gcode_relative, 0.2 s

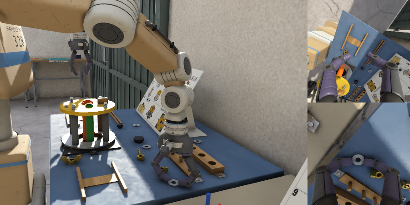R 464 -352 1, 0 0 -100, -66 75 -1, 24, tips 0 -22 130, 0 18 131. L 307 300 221, 0 0 -100, 86 50 0, 38, tips 0 28 146, 0 -27 146. Base. Camera 182 -869 367, 38 89 -24, 92 -38 3

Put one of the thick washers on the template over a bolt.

T1 G91 G1 X0.0 Y0.0 Z0.0 A0.0 B0.0 C0.0 S8.8
T1 M100 (thumb) 0.0 3.6 -0.7
T1 M100 (index) 0.0 -4.6 -1.6
T2 G91 G1 X0.0 Y0.0 Z0.0 A0.0 B0.0 C0.0 S38.0
